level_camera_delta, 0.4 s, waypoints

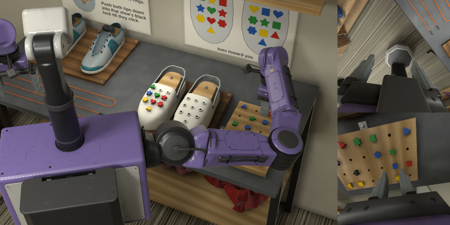R 277 1189 1218, -1 100 0, 44 0 90, 29. L -499 1016 1160, 0 100 0, 99 0 15, 94. Base. Camera 1263, -3 70 71, 100 4 0

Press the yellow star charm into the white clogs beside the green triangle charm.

R543555486500500499500 L499500500500500500500 B501500500
